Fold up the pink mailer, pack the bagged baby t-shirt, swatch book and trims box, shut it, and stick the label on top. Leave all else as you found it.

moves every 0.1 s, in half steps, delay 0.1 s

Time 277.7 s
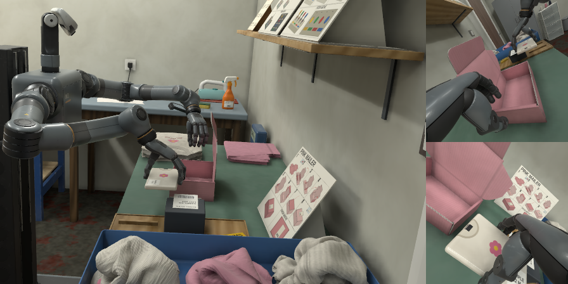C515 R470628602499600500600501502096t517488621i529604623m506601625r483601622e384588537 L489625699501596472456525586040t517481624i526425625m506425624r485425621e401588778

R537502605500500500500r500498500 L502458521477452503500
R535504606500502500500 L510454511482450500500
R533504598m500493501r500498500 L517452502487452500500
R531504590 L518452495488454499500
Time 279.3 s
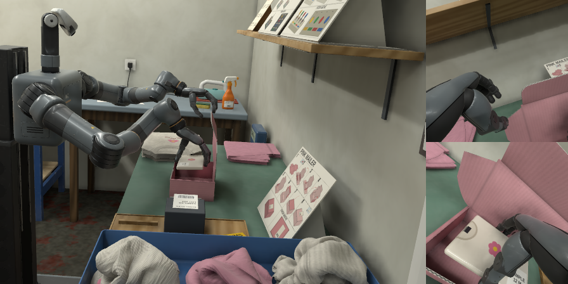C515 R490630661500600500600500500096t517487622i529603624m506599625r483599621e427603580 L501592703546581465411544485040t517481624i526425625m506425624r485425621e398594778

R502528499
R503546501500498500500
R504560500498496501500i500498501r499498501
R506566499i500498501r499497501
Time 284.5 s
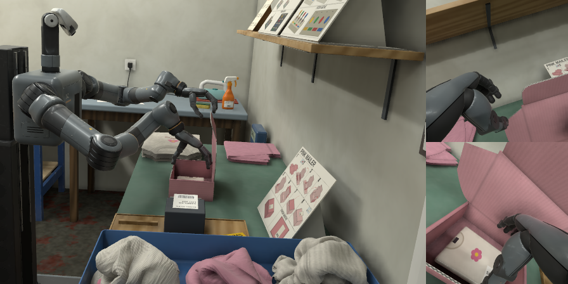C515 R489633658500600500600500502096t517479618i530614619m506615620r481615617e424604576 L501592703546582465411544485040t517481624i526425625m506425624r485425621e398594778

R475496398500494500500 L499498498
R474496394501494502500e435480410
R474496394501494502500
R474496396500494500500
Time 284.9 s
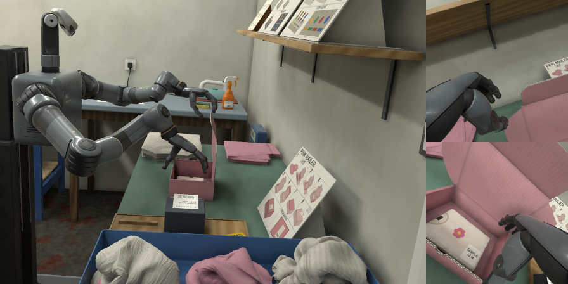C515 R484632637501600500600499506096t517474616i530619616m506620617r481619614e412602558 L501591703546582465411544485040t517481624i526425625m506425624r485425621e398594778

R474498394498494501500
R476498395498494501500
R482498394500494500500 L500500500
R494498395500496500500
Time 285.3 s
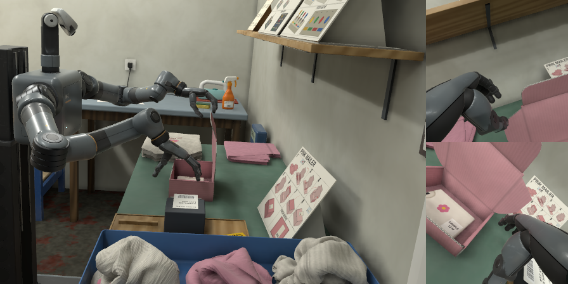C515 R478631613501600500599499511096t517474616i530619616m506620617r481619614e394594542 L501591703546582465411544485040t517481624i526425625m506425624r485425621e398594778

R509500398500496500500e442438472
R525504397500494500500e462446484
R534506396501494502500e475458491
R536504397500494500500
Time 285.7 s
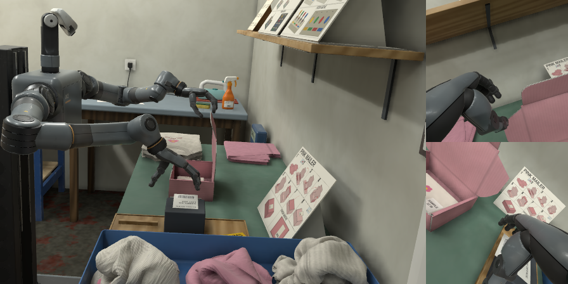C515 R480631590501600500599499515096t517474616i530619616m506620617r481619614e380581535 L501592703546581465411544485040t517481624i526425625m506425624r485425621e398594778

R536504397498496501500
R536504397498496501500
R537504399500494500500
R536506402499494498500
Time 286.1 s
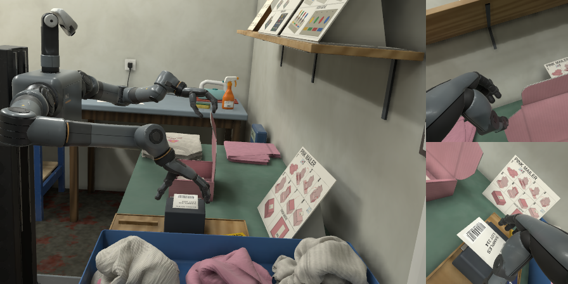C515 R488632567501600500598499519096t517474616i530619616m506620617r481619614e378577534 L501591703546582465411544485040t517481624i526425625m506425624r485425621e398594778

R532512411499496498500
R525518423500496500500
R517520450
R508520473497498499500
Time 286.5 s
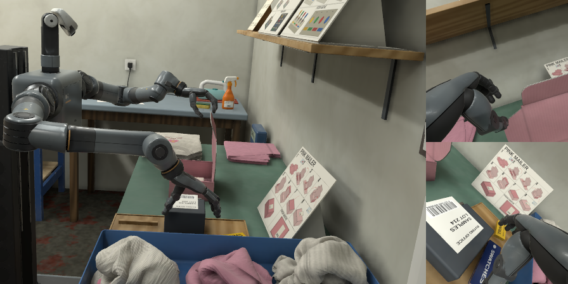C515 R495635548501600501597498523096t517474616i530619616m506620617r481619614e382581535 L501592703546582465411544485040t517481624i526425625m506425624r485425621e398594778

hold
R500502500
hold
hold
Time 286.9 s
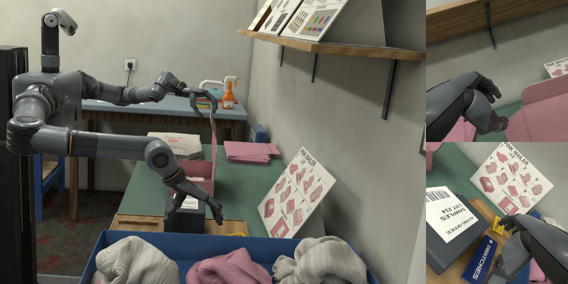C515 R497637544502600500597498524096t517474616i530619616m506620617r481619614e383583536 L501592703546582465411544485040t517481624i526425625m506425624r485425621e398594778

hold
hold
R500498500
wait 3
R500518500
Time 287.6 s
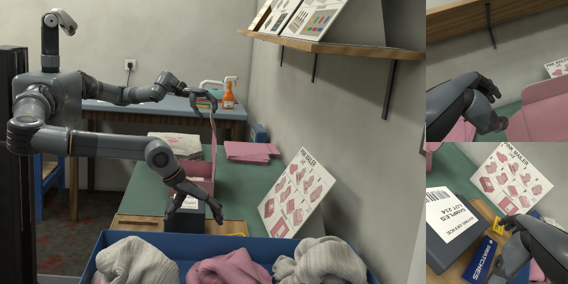C515 R497637544502600500597498524096t517474616i530619616m506620617r481619614e384583536 L501592703546582465411544485040t517481624i526425625m506425624r485425621e398594778

R500540500
R500558500
R500562500500502500500
R498550501
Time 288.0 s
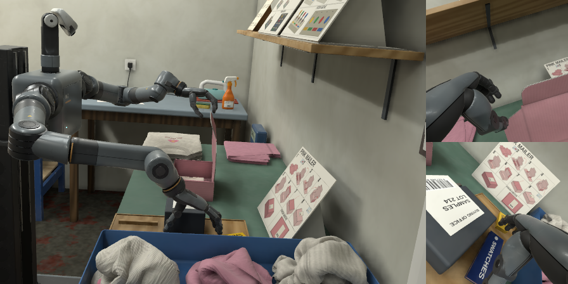C515 R497647544502600500597498524096t517474616i530619616m506620617r481619614e384586536 L501592703546582465411544485040t517481624i526425625m506425624r485425621e398594778

R499530503
R500514500
hold
R500500500
